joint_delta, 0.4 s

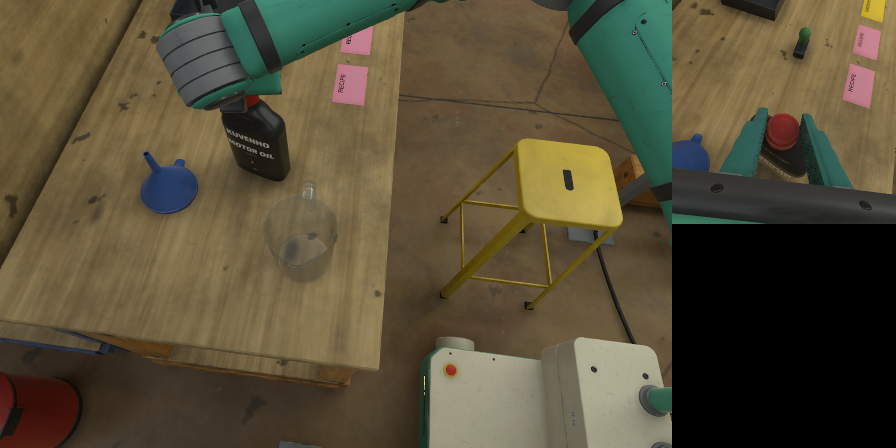R joints 66 108 -100 99 67 -91 -69, 652 -390 1087, 14 -64 -75, -98 -21 0, 39. Camera 457 82 1577, 3 -44 -90, -99 -12 3

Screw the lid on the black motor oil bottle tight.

R449482481422537439580489
